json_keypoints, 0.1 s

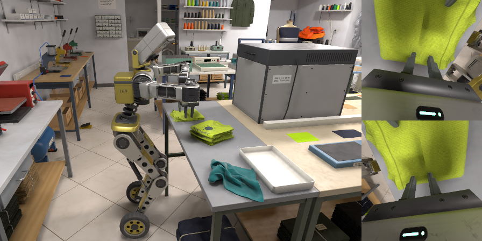R 327 -86 893, -2 6 -100, 97 23 -1, 30. L 300 28 892, 1 -7 -100, -97 -23 0, 31. Base. Camera 153 -1543 1457, 8 92 -38, 100 -8 2
{"right": {"points": [329.8, -93.9, 1012.7, 302.7, -92.1, 893.1, 351.7, -80.5, 892.8]}, "left": {"points": [299.2, 35.7, 1012.1, 275.9, 21.9, 892.5, 325.1, 33.4, 892.3]}, "base": [0.0, 0.0, 0.000]}

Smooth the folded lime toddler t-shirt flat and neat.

{"right": {"points": [329.8, -93.9, 1012.1, 302.8, -92.0, 892.6, 351.7, -80.5, 892.2]}, "left": {"points": [299.1, 35.6, 1010.6, 275.8, 21.7, 891.1, 325.0, 33.2, 890.8]}, "base": [0.1, -0.1, 0.000]}
